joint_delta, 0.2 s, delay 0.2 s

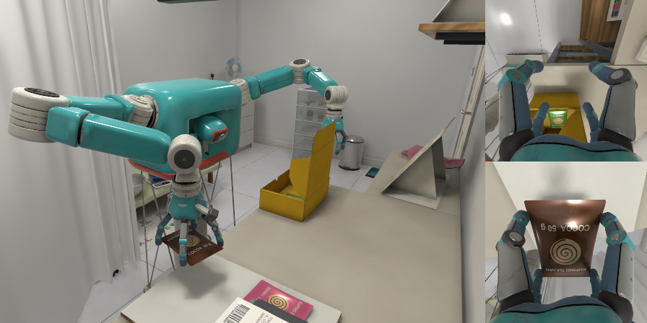R joints 72 94 -78 119 -85 74 9, 377 -410 905, 0 0 -100, -85 -53 0, 126, tips 0 -71 123, 68 0 124, 0 69 123, -70 0 123. L joints 97 80 -97 106 -77 74 87, 453 356 951, 2 0 -100, 71 71 2, 89, tips 0 51 123, 51 0 123, 0 -51 123, -51 0 123. Torso joints 405. Base. Camera 803 -856 1327, -51 79 -34, 84 55 2

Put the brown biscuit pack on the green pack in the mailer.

R582364481573478531963486t500508503i483496503m499481504r521496504 L501501501500501501500501i500500500m500500500r500500500 T499 B500500500
